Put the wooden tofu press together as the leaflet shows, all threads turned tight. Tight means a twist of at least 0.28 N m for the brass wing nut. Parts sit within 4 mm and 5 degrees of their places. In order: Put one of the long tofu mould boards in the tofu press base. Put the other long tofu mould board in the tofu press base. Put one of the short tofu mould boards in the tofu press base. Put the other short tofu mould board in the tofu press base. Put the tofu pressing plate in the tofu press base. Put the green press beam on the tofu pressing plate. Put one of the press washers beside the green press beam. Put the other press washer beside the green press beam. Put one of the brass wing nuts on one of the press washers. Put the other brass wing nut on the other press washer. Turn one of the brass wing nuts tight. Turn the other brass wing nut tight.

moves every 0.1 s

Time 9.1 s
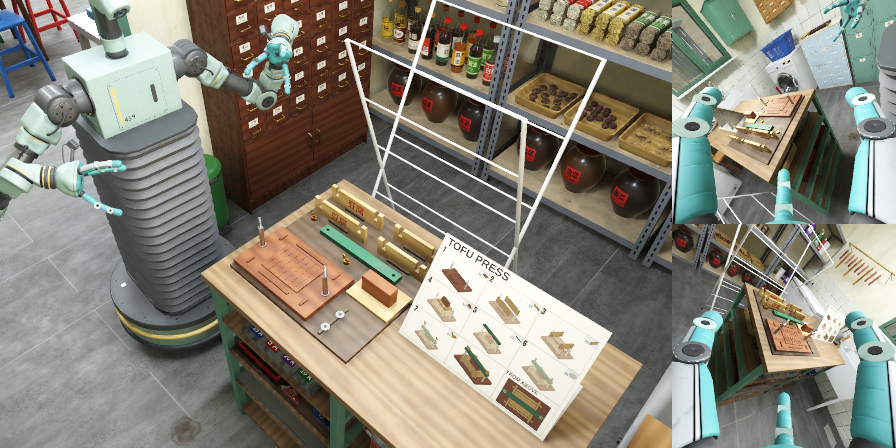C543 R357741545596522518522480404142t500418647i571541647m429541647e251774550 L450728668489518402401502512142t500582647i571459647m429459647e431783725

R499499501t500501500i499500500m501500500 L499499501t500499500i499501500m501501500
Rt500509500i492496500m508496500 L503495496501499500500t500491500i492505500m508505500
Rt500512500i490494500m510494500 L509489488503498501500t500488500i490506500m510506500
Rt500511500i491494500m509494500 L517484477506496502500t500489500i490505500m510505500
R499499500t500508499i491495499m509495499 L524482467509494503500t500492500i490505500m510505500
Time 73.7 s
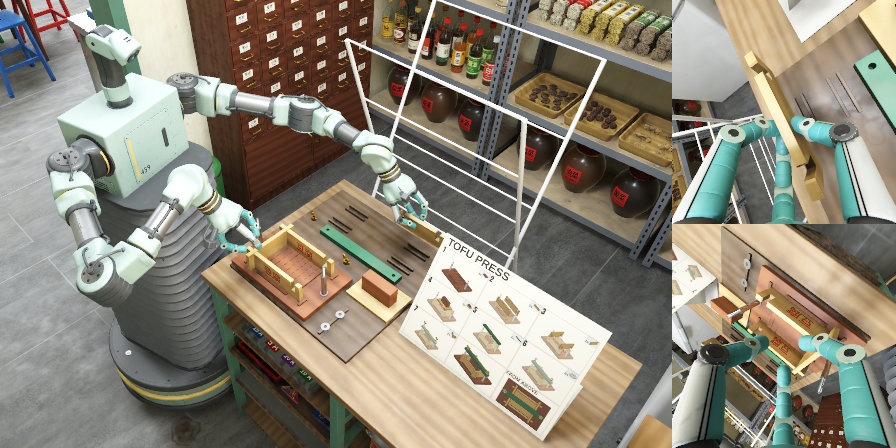C543 R448756505552585504438535570040t500472647i524514646m476514647e378731451 L559776546550582472432518429008t500517646i508494643m493495642e477729611

Li500508498m500509498
L498498501
hold
hold
hold
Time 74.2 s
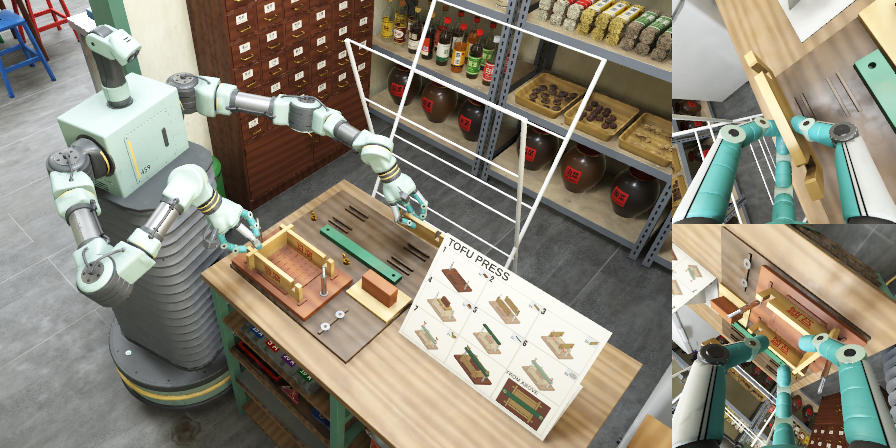C543 R448756505552585504438535570040t500472647i524514646m476514647e378731451 L559776546550582472432518429008t500518646i508494643m492495642e477729611

R512492503502492495500 L496485501495498501500t500485492i501508498m499510497
R526484505504483490500 L492472501488495504500
R544474506507471481500 L482460501475490510500
R555468507508462474500 L469457500464485516500i502508499m499509498e503513545
R561465507508458467500 L457457500457482522500
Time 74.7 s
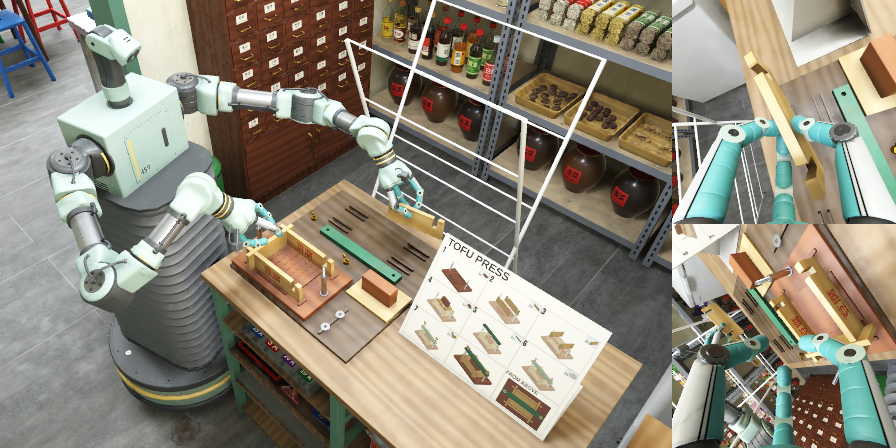C543 R463748508563572529426544550040t500472647i524514646m476514647e377737452 L553764545546576455441488420008t500518646i508495643m492495642e478729621

R562465507507458462500 L449457500454482527500
R559468508507463459500 L443458499454483531500
R555472509506468458500 L439460498455485535500
R551477512506473458500 L436460496457488538500
R546481515506477460500 L434461496459491541500
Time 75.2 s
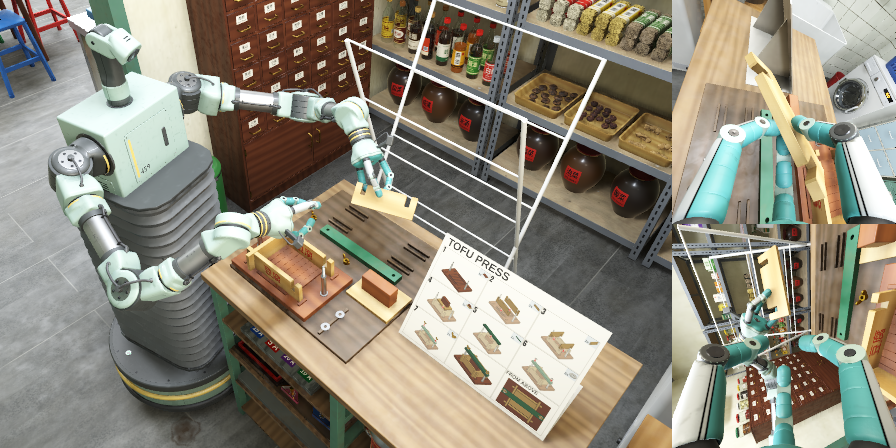C543 R487735514566529569443579521040t500472647i524514646m476514647e386751461 L529746543530553421480422441008t500518646i508495643m492495642e475743642

R540488519505483467500 L433461496462495542500
R532493522504489475500 L434462495466498542500
R519497518502494485500 L443466496473500536500
R508498510 L454472496480501528500e490527494
L471482497488501517500
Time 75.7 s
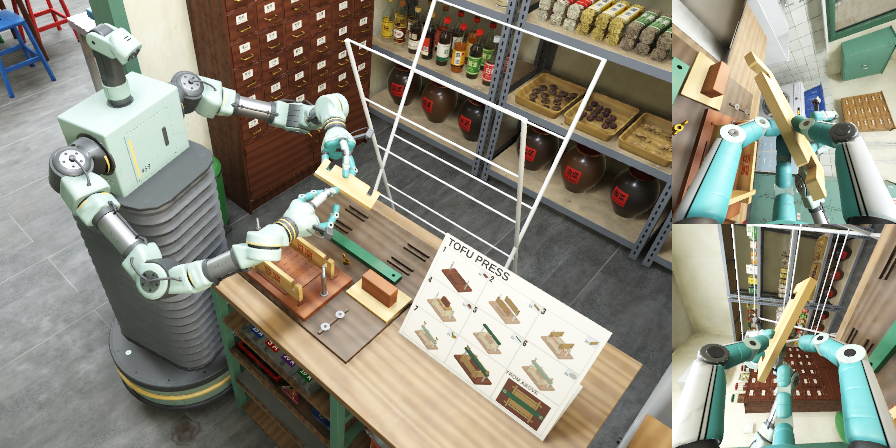C543 R498733521561508579464591519040t500472647i524514646m476514647e397757474 L505732541513526404528406478008t500518646i508495643m492495642e469757647

hold
L494496499498501503500
hold
hold
L499499500
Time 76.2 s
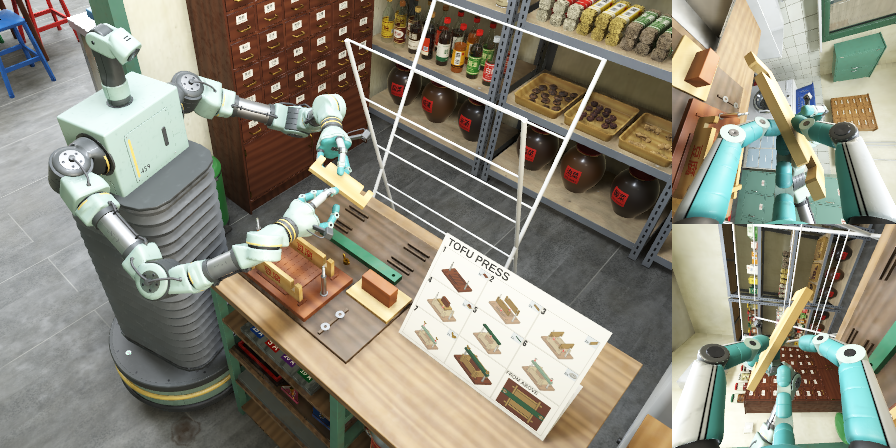C543 R498733521562508578464592519040t500472647i524514646m476514647e397757475 L503731540511523403532407481008t500518646i508495643m492495642e468759646

hold
hold
R497498499
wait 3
R498498500
hold
hold
R503499508t500502499i498499499m503498499 Lt500484491
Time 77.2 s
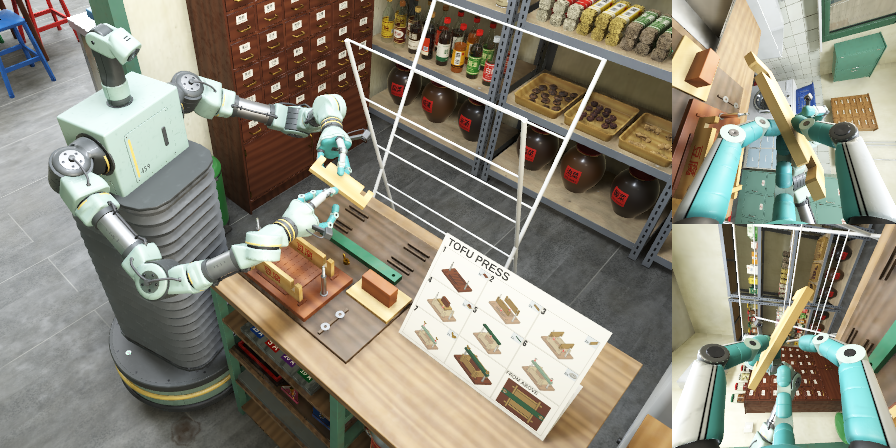C543 R498733520562508578464592519040t500472647i524514646m476514647e397757474 L503731540511523403532407481008t500518646i508495643m492495642e468759645

R509499516501500500500t500506498i493496498m508495497
R513500522501500501500t500505500i496498500m505497500
R513500521m503498501
R511500518t500503501i498499501m502499501
R509500515t500501500i500499500m501499500
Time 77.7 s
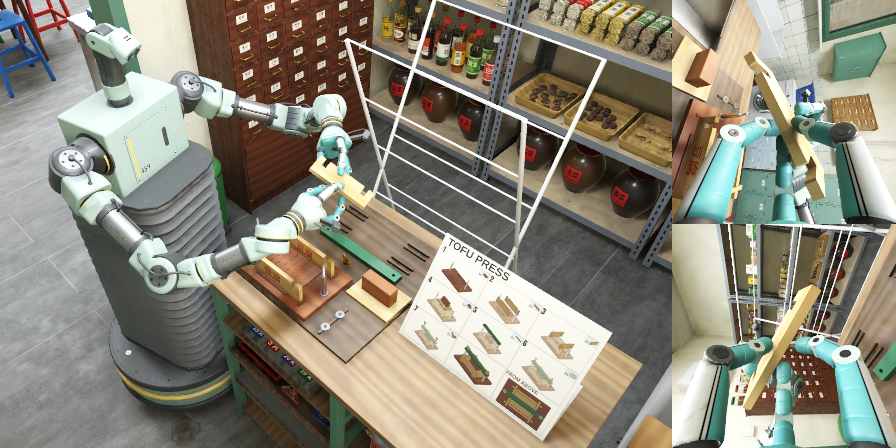C543 R502733527561508579464591520029t500477646i520512646m481511647e401756479 L503731540511523403532407481008t500518645i508495643m492495642e468759645

R505499509t500505498i494496498m507496497
Rt500502500i498499500m501500500
R499498501t500504499i496498499m505497498
Rt500507497i492496496m508495496
Rt500511495i486492493m514492492
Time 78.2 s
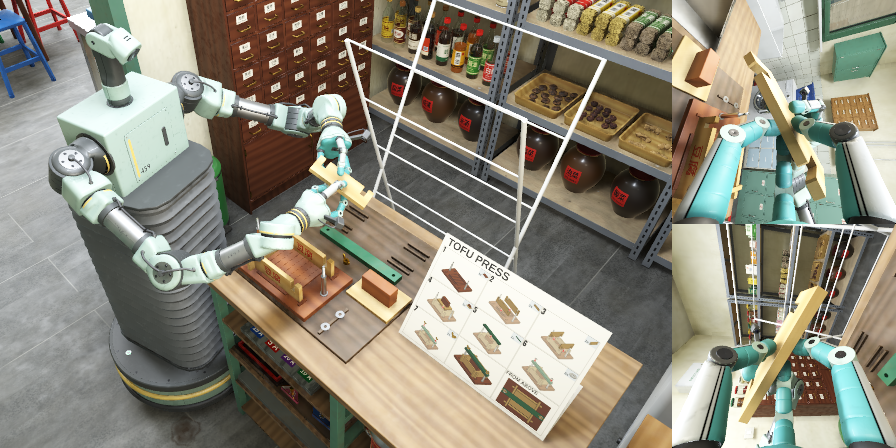C543 R504733530562508578464591520019t500482646i516509645m486508645e403756481 L503731540511524403532407481008t500518646i508495643m492495642e468759645

Rt500512495i487492493m513492493
Ri493494496m508493495
Rt500513494i496494497m505493497
Rm504492497
Ri497493498 Lt500488494i501506499m499506499
Ri497493497m504491496 Lt500496498i500502500m500502500
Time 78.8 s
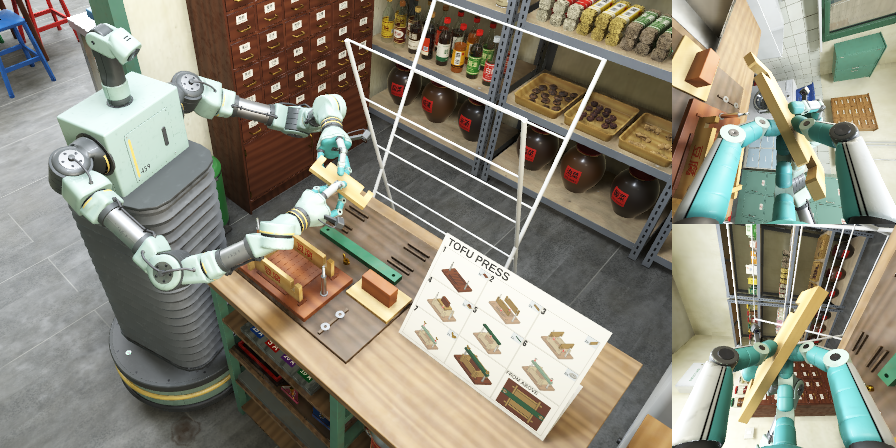C543 R504733530562508578464591520008t500483645i508507643m493506643e403756481 L503731540511523403532407481008t500518646i508494643m492495642e468759645

Lt500501500i501500500m499500500
Lt500502500i502499500m498499500
Rt500514493i498492497m503490496 Lt500503500i504499500m496499500
Lt500504499i505498500m495498500
Lt500508501i513494503m487493503
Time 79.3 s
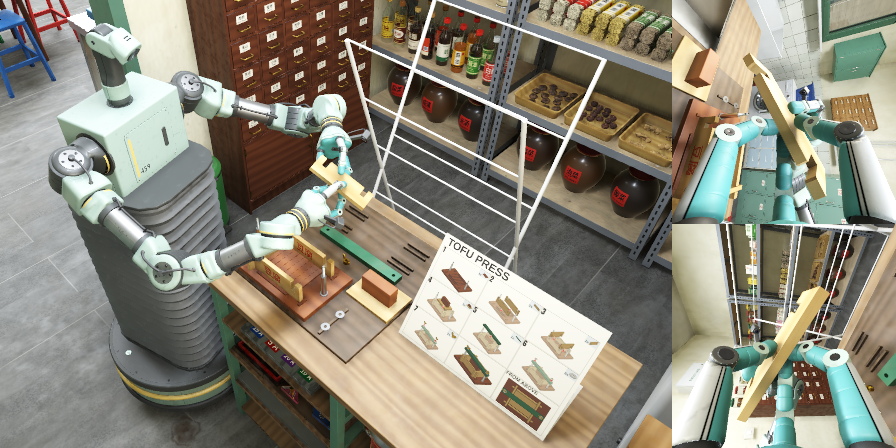C543 R504733530562508578464591520008t500483645i508506642m493506643e403756481 L503731540511523403532407481018t500523645i512492643m488493642e468759645

Lt500506501i516493504
Lm490495503
Ri499492498m502490497 Li505498501m495497502
hold
L498498501m498499501
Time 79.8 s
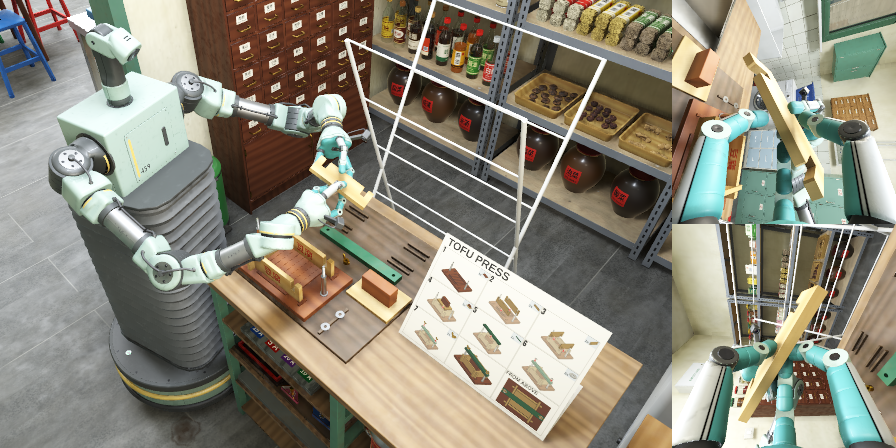C543 R504733530562508578464591520008t500483645i508506643m493506643e403756481 L503731540511523403532407481039t500528647i525486646m477486646e468759645

Rt500512495i493494495m508493494 L498497503
R497498498 L497496509
R495498497 L496495515
R493498494 L495493523
R492498493 L495492526
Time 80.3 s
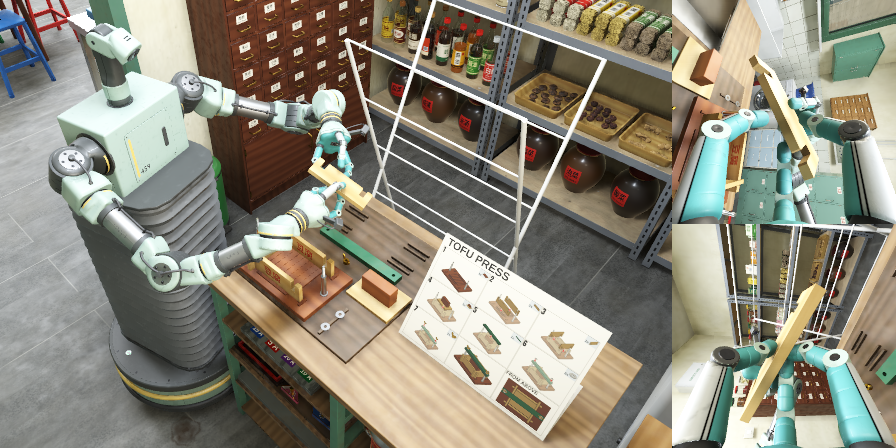C543 R503733529562508578464591520008t500483646i507506642m494506642e402756480 L502729546511523403532407481040t500528647i525486646m476486646e468759649

R493497494 L496493520
L497495511
hold
hold
Rt500512494m506492495
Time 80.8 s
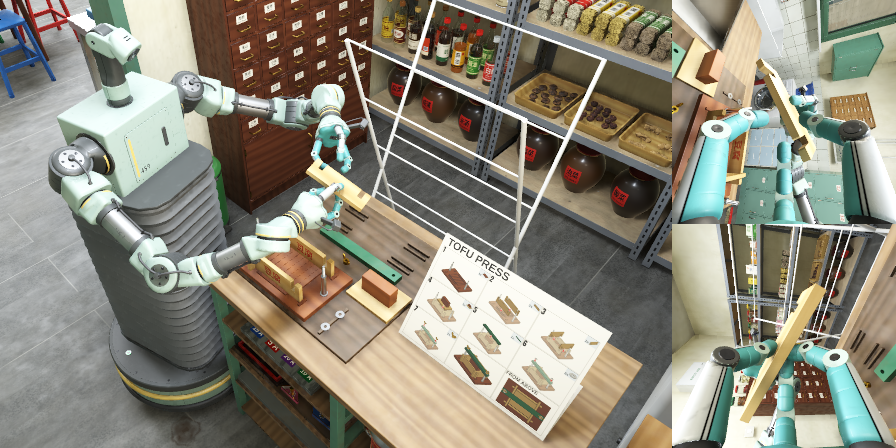C543 R502733528562508578464591520008t500483646i507506642m494506642e401756479 L502728550511523403532407481040t500528647i525486646m476486646e467758654

hold
hold
hold
L499499499
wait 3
Rm505491495
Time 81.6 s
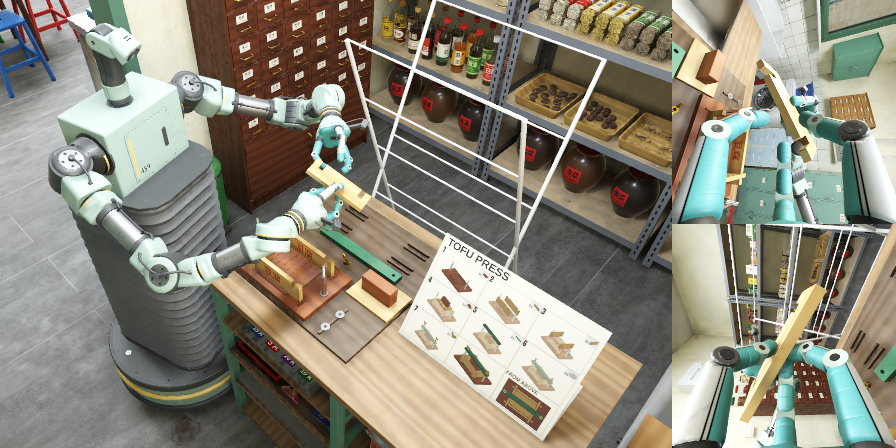C543 R502733528562508578464591520008t500483646i507506642m494506642e401756479 L502729550511523403532407481040t500528647i525486646m476486646e467758654

hold
hold
R495505495490499497500e501495497 L494508508510495502500t500509500i507496500m493496500
R491511490478497494500 L490519516521490504500t500515500i513492500m487492500
R486518484464493490500 L485530526534483507500m488493500
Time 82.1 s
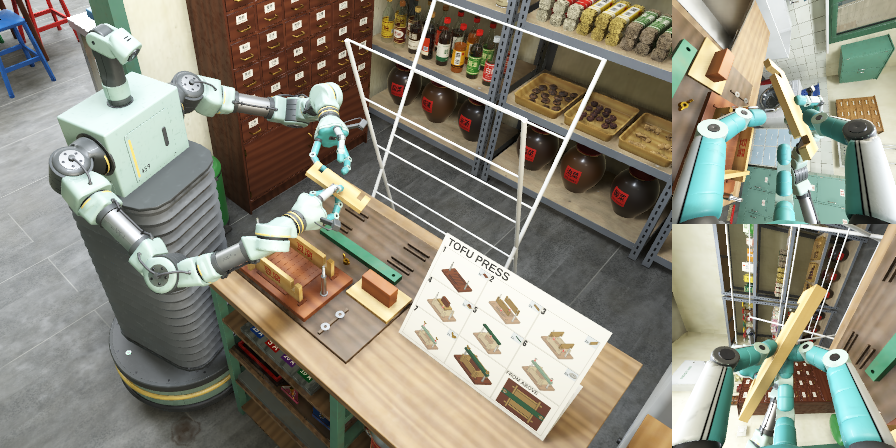C543 R502735526561513578466593511008t500483646i507506642m494506642e401755477 L501732552514532406535410474054t500536647i530483646m470483647e467755656

R483521481454488487500 L483536531541478508500i507496500
R482522478449483486500t500513493i495493496 L485535532540477508500
R483523478447478486500 L488530528533480506500
R484523479448473488500 L493519518521487504500
R485523480449469490500 L496509510
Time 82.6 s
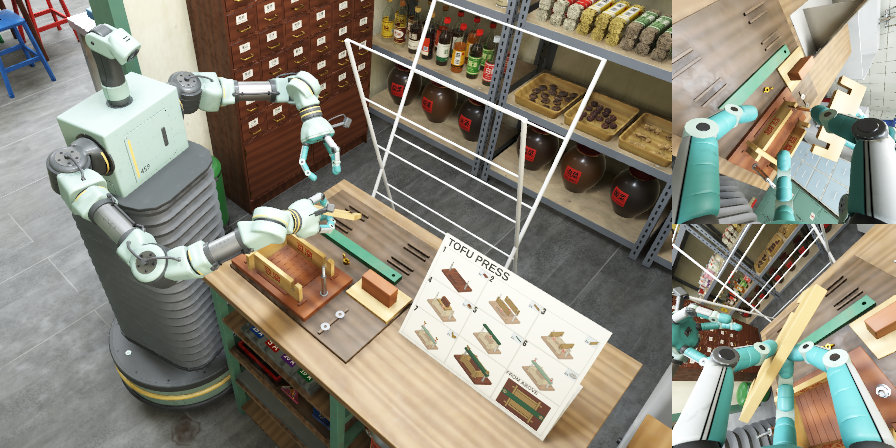C543 R495746518550554568491581442008t500483646i507506642m494506642e400737469 L496746564530574439554434448069t500543647i537479646m463478647e471738660

R485522481451465492500
R485523483453462494500 L498499501
R486525484456458497500m505490495
R487527485459456500500
R490528487464457503500
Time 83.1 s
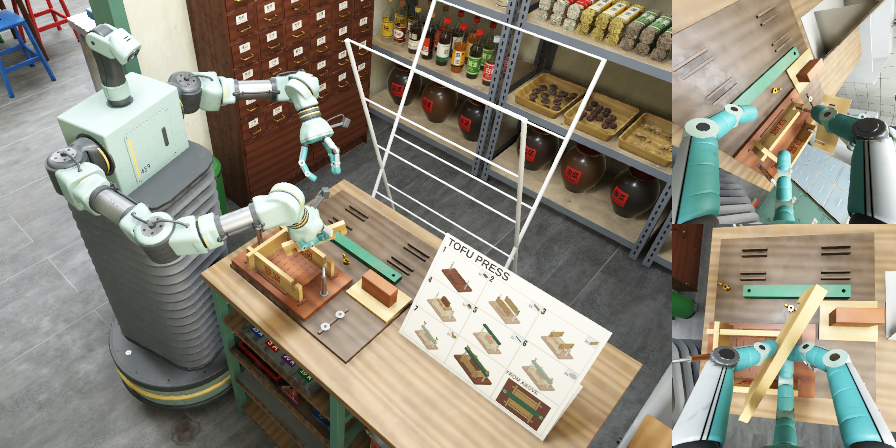C543 R490758510525588540540528413008t500483646i507506642m494506642e406718474 L496747565531576442556437447069t500543647i537479646m463478647e471737660

R492528491470461505500
R495528495479471505500
R496525498487482504500
R497517499
R497509499
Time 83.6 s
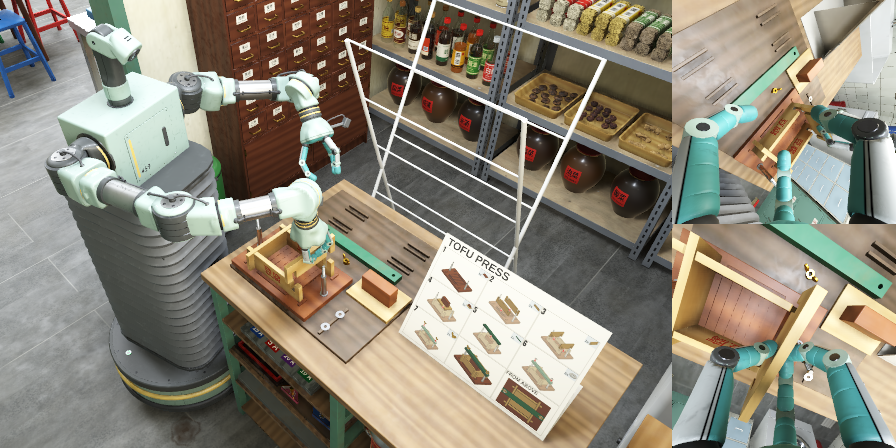C543 R488770507508598519571507430008t500483646i507506642m494506642e412714484 L496747565531576442556437447069t500543647i537479646m463478647e471737660

hold
hold
Ri496493496m504490495
hold
hold
R498499500500499499500
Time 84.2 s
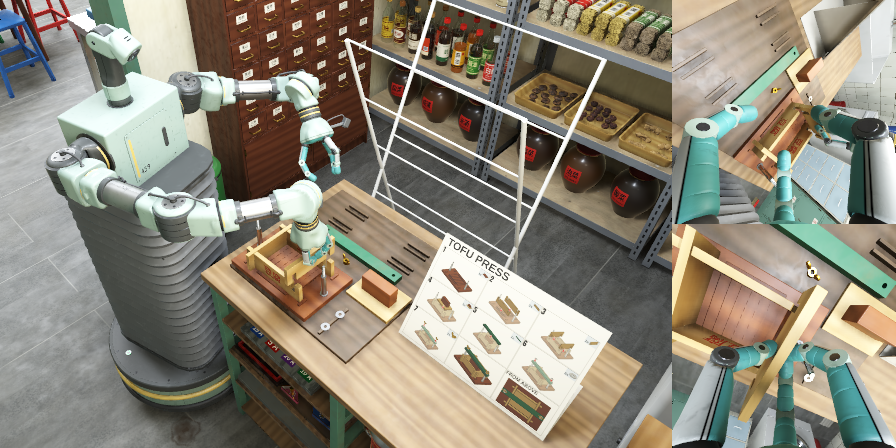C543 R488771507508598518571507430008t500483646i507506642m494506642e413715484 L496747565531576442556437447069t500543647i537479646m463478647e471737660

R498501501500498498500
R498507501
R498514500
R498519500
R498520499
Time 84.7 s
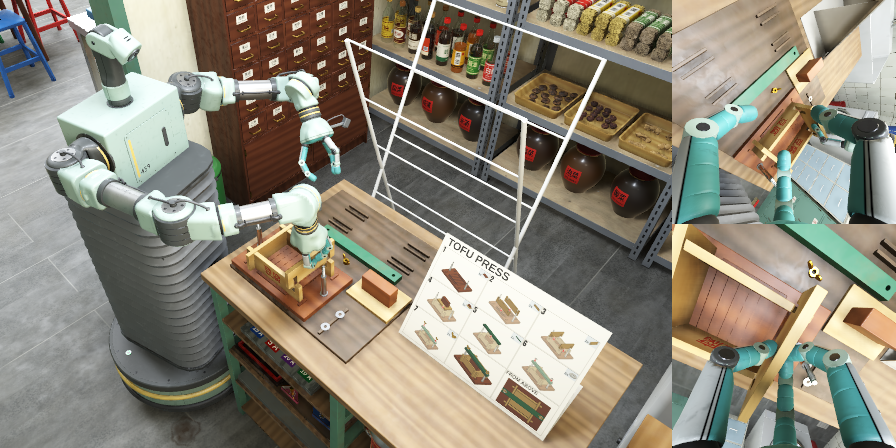C543 R488775507509598518572506431008t500483646i507506642m494506642e412718483 L496747565531576442556437447069t500543647i537479646m463478647e471737660

R498516500
R498513500
R498512500
R498514500
R498516500t500514493i497493497m503490496
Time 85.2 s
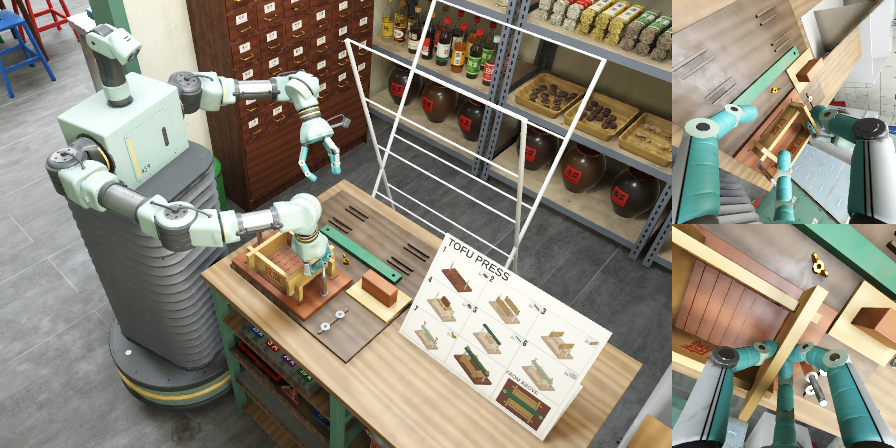C543 R488781507509598518572506431008t500483646i507506642m494506642e412722483 L496747565531576442556437447069t500543647i537479646m463478647e471737660

R498518500
R498514500
R498510500
R497505500
hold
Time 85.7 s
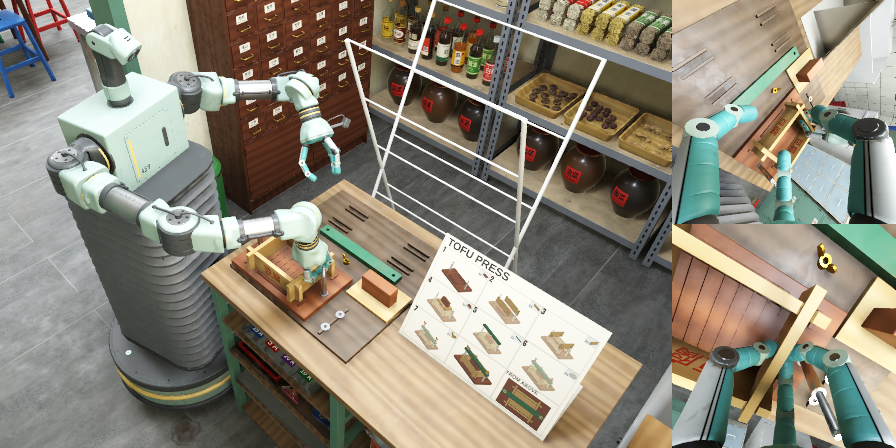C543 R488787507509598518572506431008t500483646i507506642m494506642e412725483 L496747565531576442556437447069t500543647i537479646m463478647e471737660

hold
R498500500
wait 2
Rt500507497i498496499m502495499
Rt500501500i499500500m501500500
Rt500498500i501501500m499501500
Rt500497500i503501500m497501500
Rt500496500i504501500m496501500
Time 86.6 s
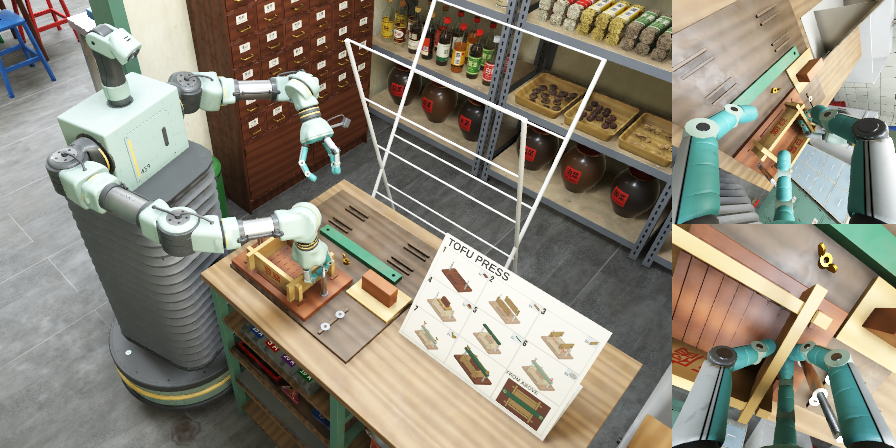C543 R488788507509598518572506431012t500480646i509507643m492508643e412725483 L496747565531576442556437447069t500543647i537479646m463478647e471737660

Rt500495500i508503501m491504501
Ri509504503m489504503
Ri508504503m490504503
Ri506503502
Ri504501501m496501501
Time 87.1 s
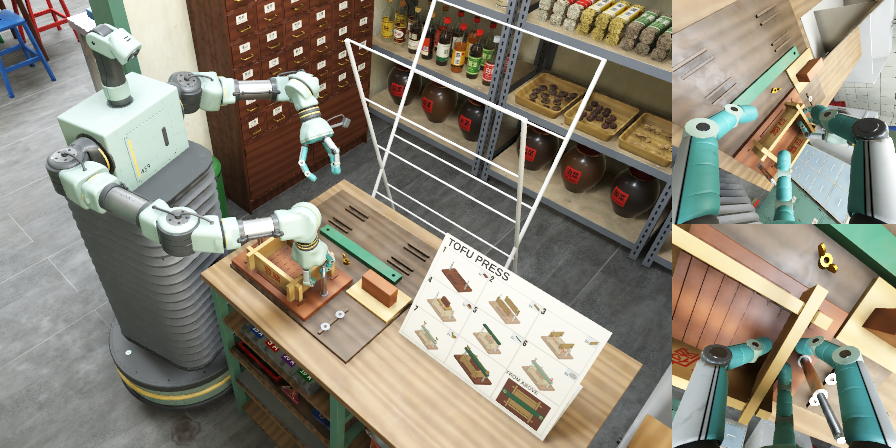C543 R488788507509598518572506431031t500476646i520512646m480512646e412725483 L496747565531576442556437447069t500543647i537479646m463478647e471737660

Rt500499501 L497503492501498503500
Ri501500501 L495509479502495508500
R497491498 L492518462503491515500
R496479495 L490526447505487522500
R491465493500503498500e493485488 L490529443505486524500
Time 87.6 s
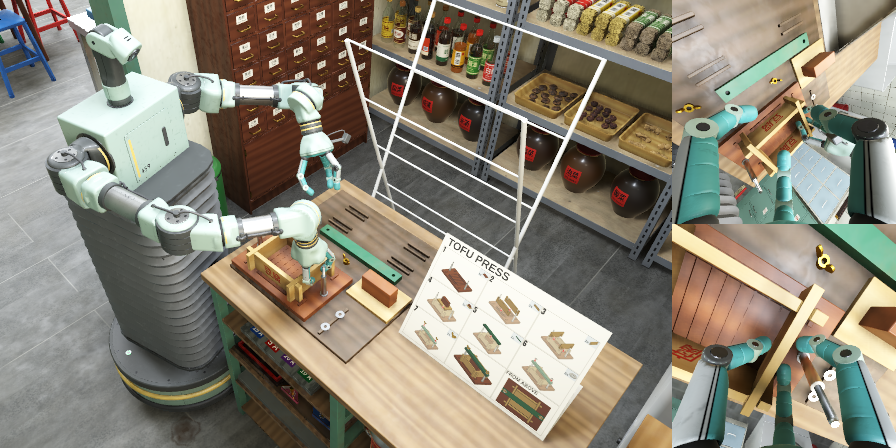C543 R488786507509598518572506431034t500475647i521512647m479512646e412724483 L495753555524581447569447450069t500543647i537479646m463478647e475738648

R483458492500508494500e481484472 L490526448506487521500
R473461492500514490500e465492456 L492518463504491514500
R463472494501518486500 L494508480502495507500
R456483496502520484500t500503500i498499500m502499501
R448492498504521482500t500504499i496498499m503499500 L498500499
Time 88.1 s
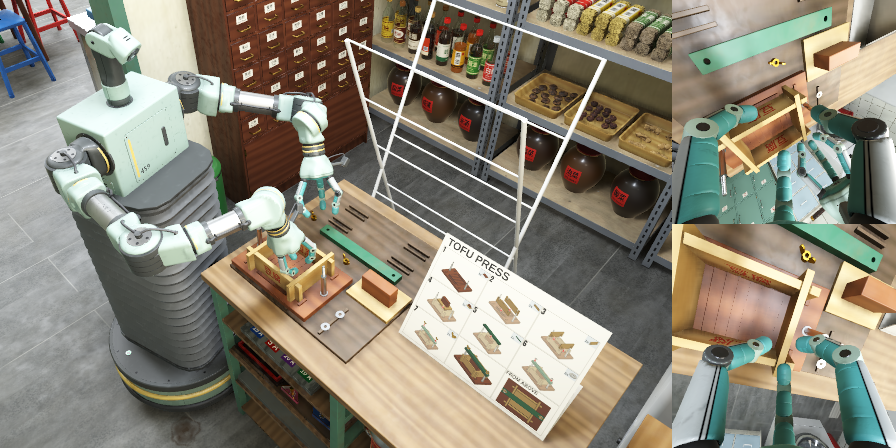C543 R476772503529595515556496417032t500476647i520512647m479512647e398721465 L492760541513587453583465458069t500543647i537479646m463478647e477739631

R442497498505522481500t500502500i498499500m501499501 L499499500
R442499499506521482500t500505498i495497498m505497498
R447499499506518484500t500500501i501500500m500499500
R461498500505513489500t500499500m499500500
R478498501i502501501m498501501
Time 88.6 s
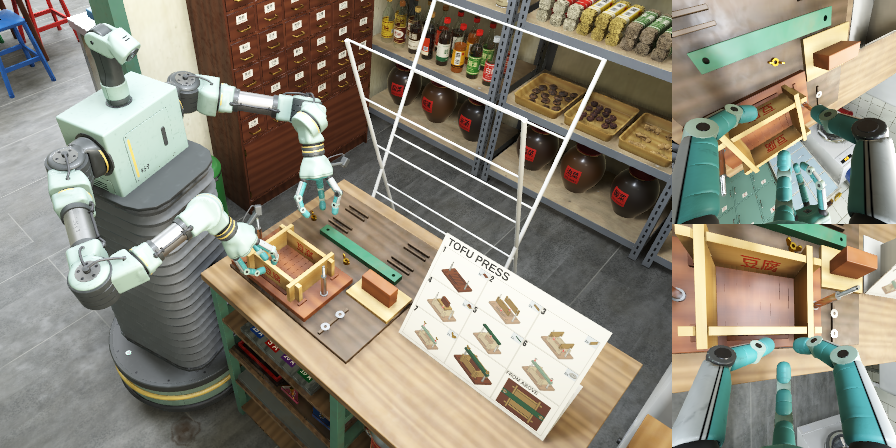C543 R456771501553584511531492405027t500478647i519510646m481510646e374730449 L492760540513587453583465458069t500543647i537479646m463478647e477740631

Ri501501501
hold
hold
hold
hold
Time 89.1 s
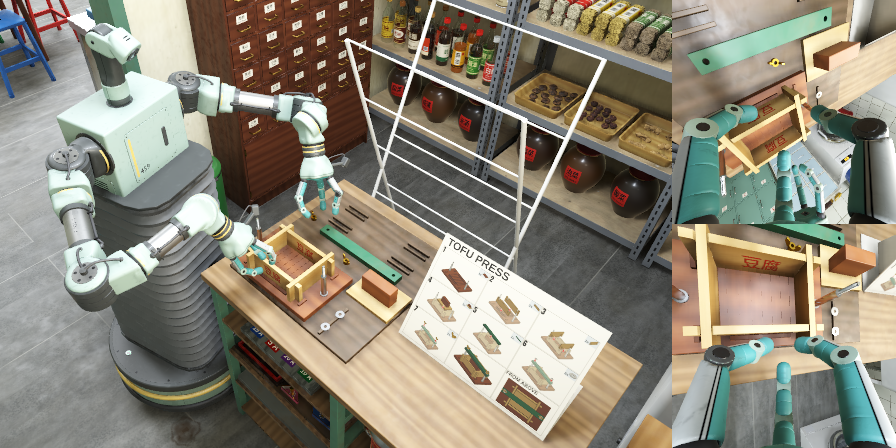C543 R455771502554584511530493405029t500478646i519511647m481511647e372731449 L492761541513587453583465458069t500543647i537479646m463478647e477740631

hold
R499499501
L500499502
hold
hold
R499499501
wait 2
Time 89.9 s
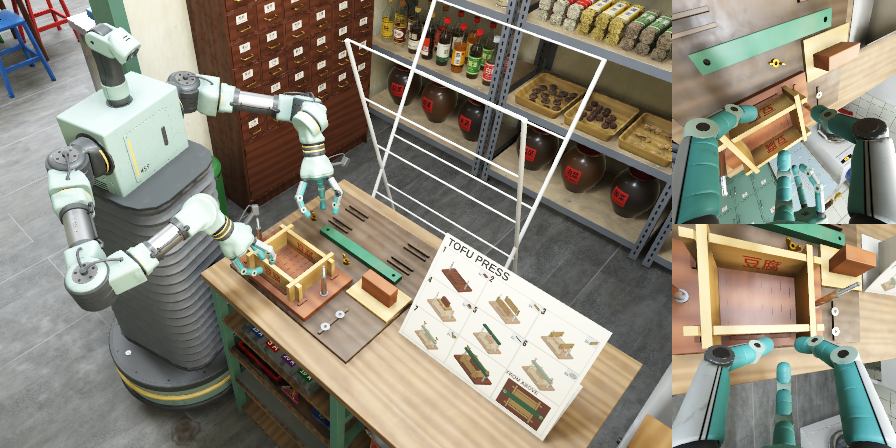C543 R455771502554584511530493405029t500478646i519511647m481511647e372731449 L492761541513587453583465458069t500543647i537479646m463478647e477740631

B500499501
B498493505
B496482513
B494469522
R496498497501500499500 B492457531
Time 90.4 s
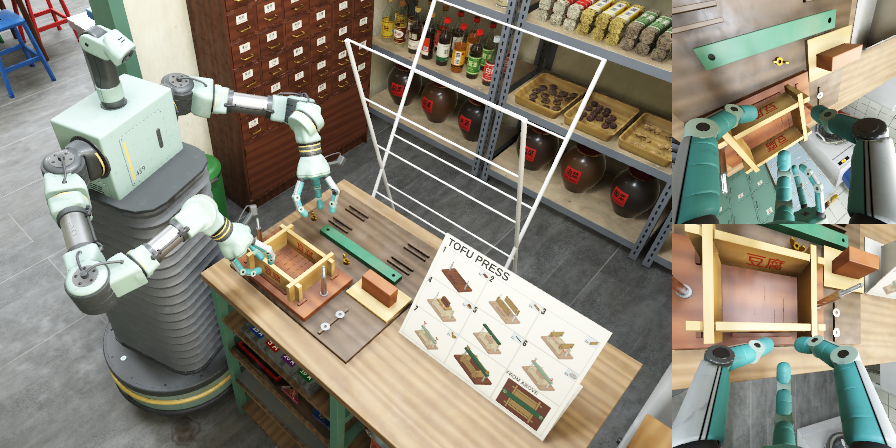C543 R454771501553584513534493406029t500478646i519511647m481511647e372731444 L489761542515587453585465461069t500543647i537479646m463478647e471740630

R496499496 L495497495 B489447537
B488440543
B488435546
B488433548
B487433548
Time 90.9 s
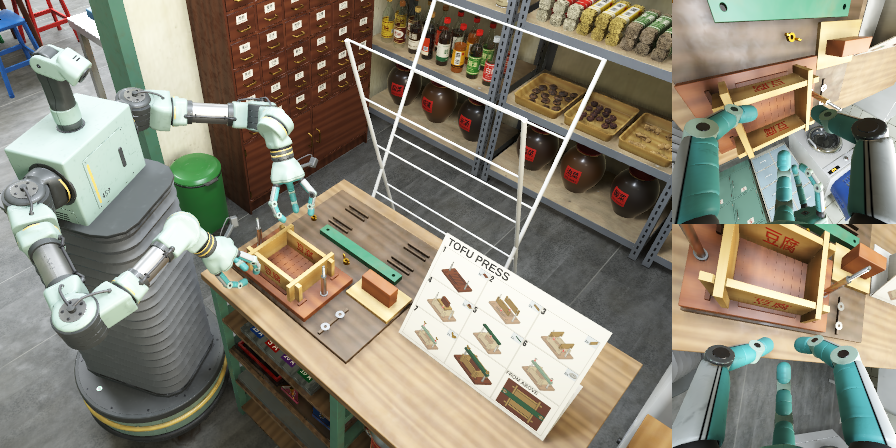C543 R445771491551583522548493413029t500478646i519511647m481511647e374731424 L473760537522587457590465475069t500543647i537479646m463478647e444740623

B488436546
B489442542
B490450536
B492459529
B494470521
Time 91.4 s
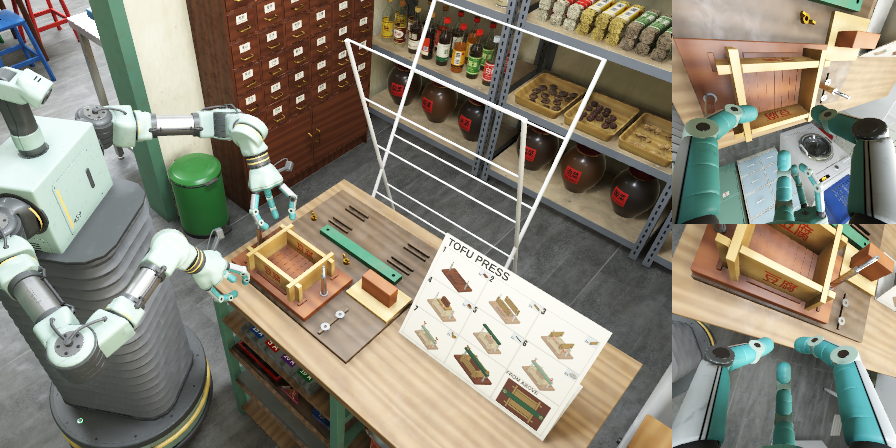C543 R440771482547583528559493420029t500478646i519511647m481511647e378731407 L462760531528587460593465487069t500543647i537479646m463478647e419740613

B496483513
B499492506
B504491507
B509481514
B514469523
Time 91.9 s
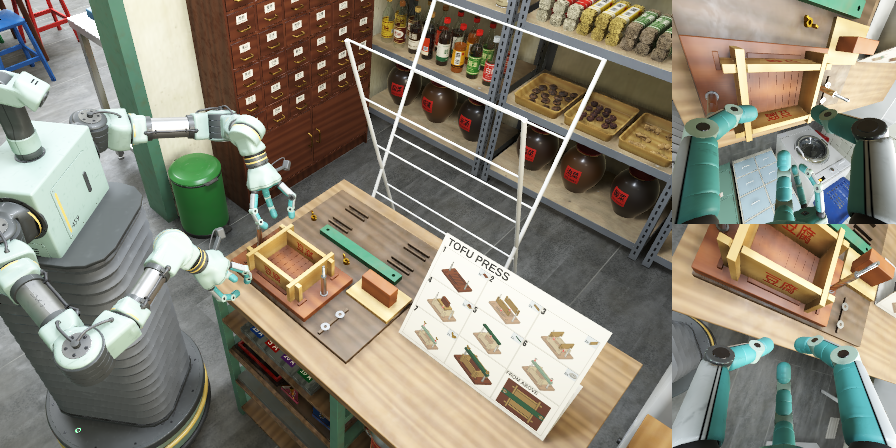C543 R442771482546584529563493422029t500478646i519511647m481511647e383731402 L462761532529587460593465491069t500543647i537479646m463478647e415740610

B519458530
B523449537
B526443542
B528439545
B530438546
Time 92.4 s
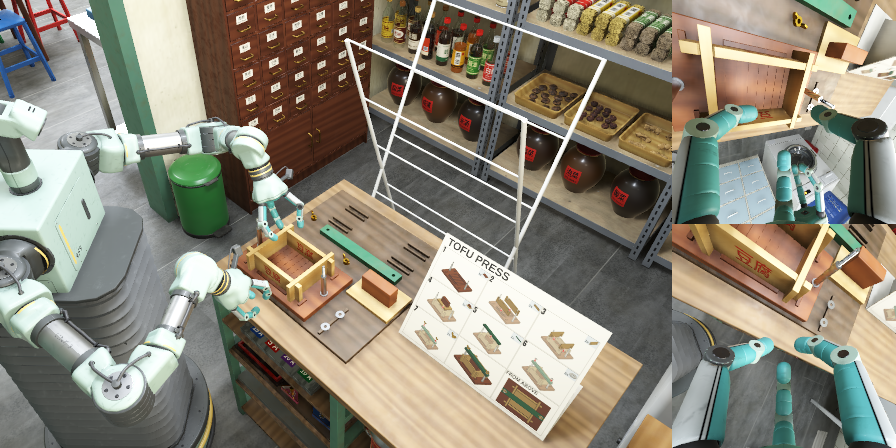C543 R454772470542583535572493430029t500478646i519511647m481511647e406731384 L468760522534587465594465502069t500543647i537479646m463478647e412740595

B530438547
B528441545
B525445541
B522451536
B518459530
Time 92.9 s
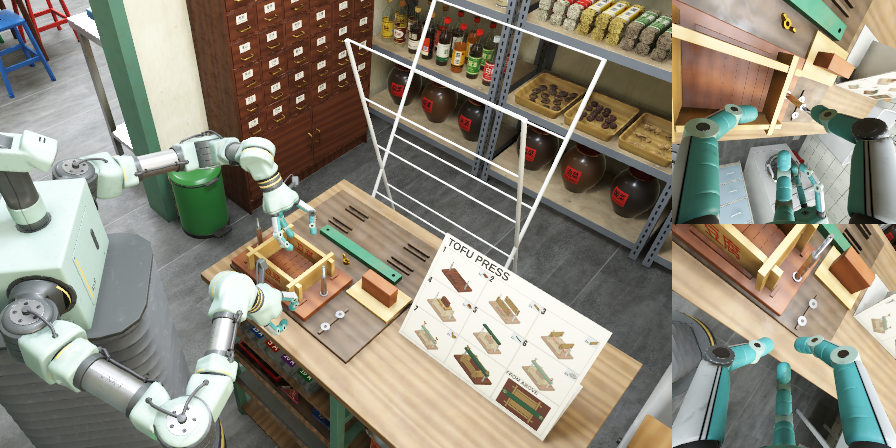C543 R471772461536583542581494442029t500478646i519511647m481511647e436731369 L477761515539587471592465517069t500543647i537479646m463478647e410740578

B514470522
B509482513
B504492506
B504493507
B510485514
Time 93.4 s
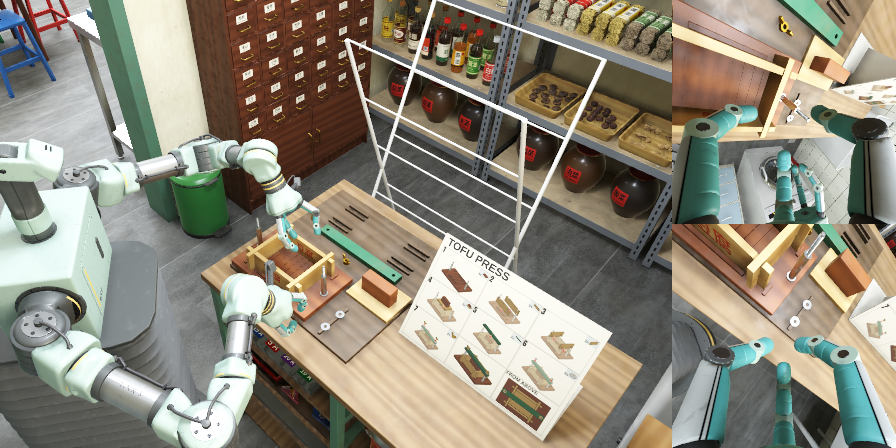C543 R476771461534584543584493447029t500478646i519511647m481511647e447731366 L479760514541587472591465522069t500543647i537479646m463478647e409740573

B518473524
B525463532
L505501492501500501500 B531455539
L502499496 B536449544
B539446549
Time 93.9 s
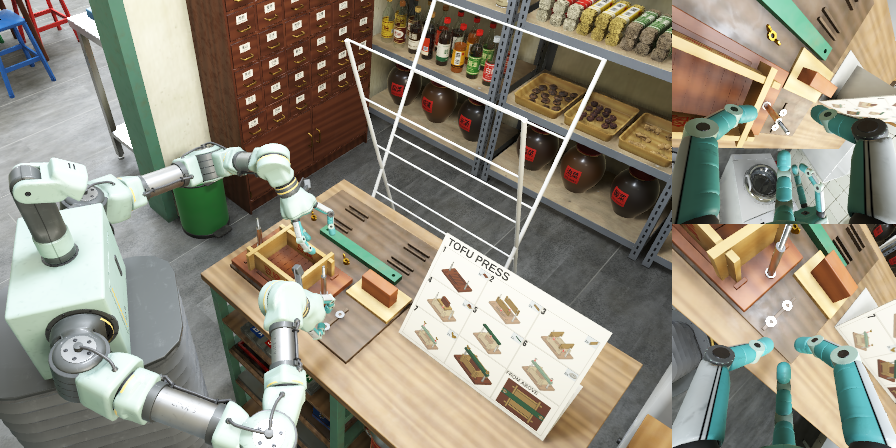C543 R495772459528583547590494458029t500478646i519511647m481511647e473731362 L491761512543588478588465533069t500543647i537479646m463478647e413740563

B540445550
B539446550
B537448547
B533453542
B528460535
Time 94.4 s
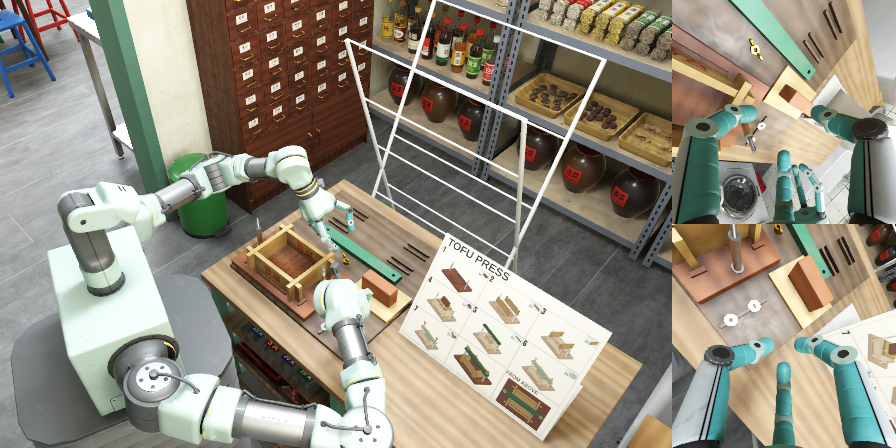C543 R515772462520583551596494472029t500478646i519511647m481511647e513731364 L503761514546588485582465546069t500543647i537479646m463478647e418739552

B522469528
B515479519
B507490509
hold
hold
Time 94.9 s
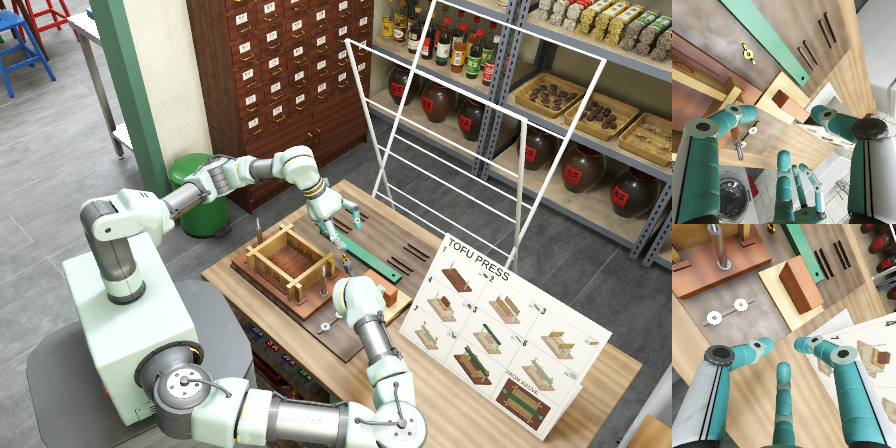C543 R522772465517584552597494478029t500478646i519511647m481511647e526731366 L507761516547588488579465551069t500543647i537479646m463478647e421739548

hold
hold
hold
hold
hold
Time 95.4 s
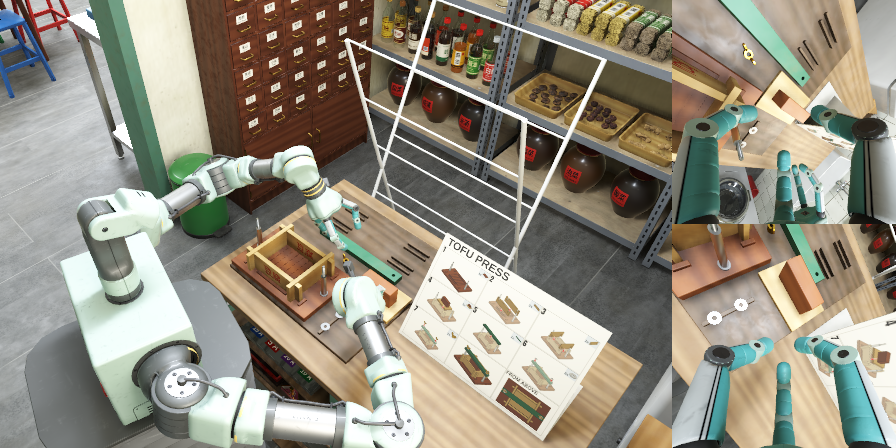C543 R522772465517584552597493478029t500478646i519511647m481511647e526731366 L507761516547588488579465551069t500543647i537479646m463478647e421739548

hold
hold
hold
hold
L508505493497498503500
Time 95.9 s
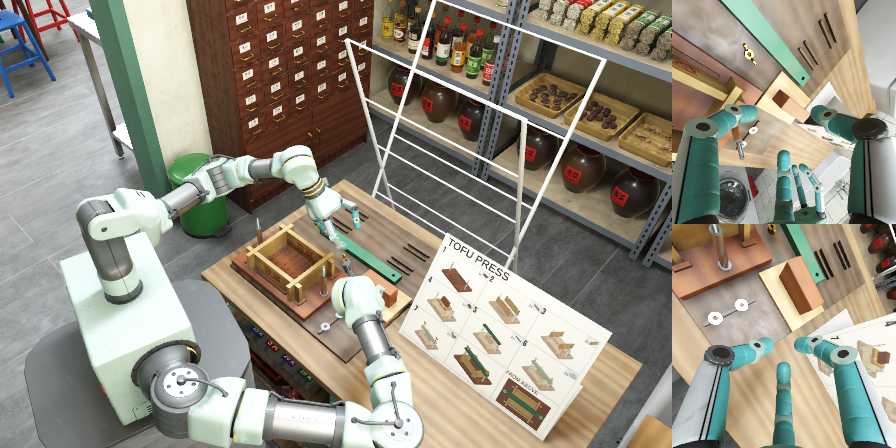C543 R522772465518584552597493478029t500478646i519511647m481511647e526731366 L507761516547587488579465551069t500543647i537479646m463478647e421739548

L517511486493495506500
L530519476488491510500
L538524471484487514500
L540531469483486516500
L536535471485487515500
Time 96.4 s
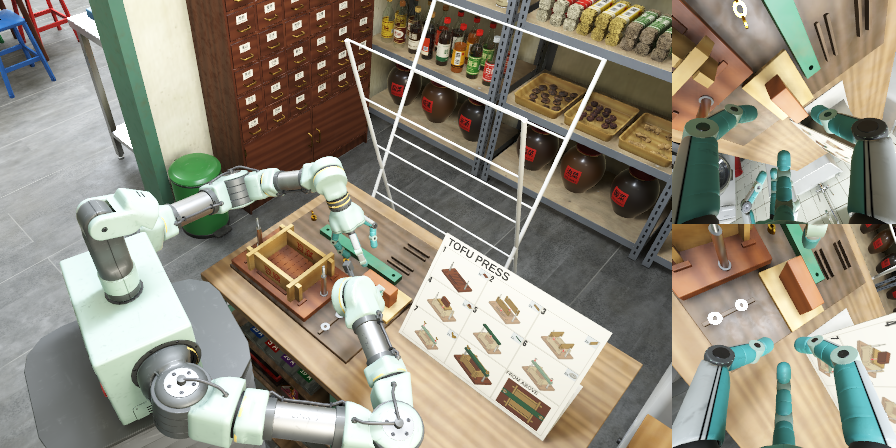C543 R522772465518584552597493478029t500478646i519511647m481511647e526731366 L520770506534591476574490567069t500543647i537479646m463478647e435742539

L526535477490491510500
L516530484494494506500
L507519492
hold
hold
